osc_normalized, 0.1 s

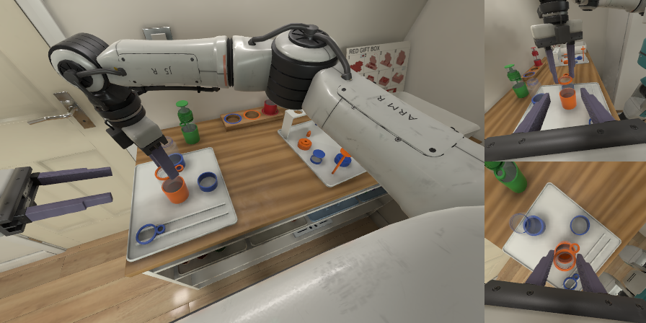R 473 71 1002, 4 -8 -100, -87 -49 0, 52. L 451 203 1021, 14 -94 -32, -99 -15 0, 72. Base. Head -20 49. Camera 143 -27 1341, 62 -23 -75, -34 -94 0

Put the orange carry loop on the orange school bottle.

[-0.002, 0.000, -0.027, 0.000, 0.000, 0.000, 0.24, 0.000, 0.000, 0.000, 0.000, 0.000, 0.000, -0.12, 0.000, 0.000, 0.000, 0.000, 0.000]
